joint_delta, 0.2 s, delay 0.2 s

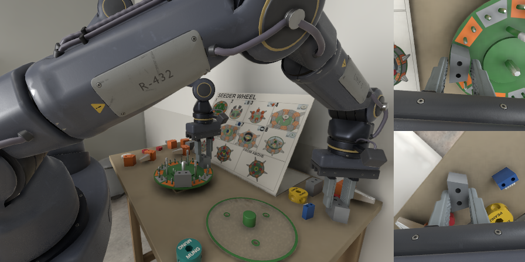R joints 14 59 9 53 -30 67 -49, 633 -317 35, 0 0 -100, -78 63 0, 24. L joints -38 51 -19 91 -5 48 121, 478 15 65, 0 0 -100, -100 -6 0, 32. Torso joints 491. Base. Camera 175 -487 300, 47 85 -24, 87 -49 -2

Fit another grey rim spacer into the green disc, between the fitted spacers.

R499497500499501504499476 L494487498498499515501507 B500500500
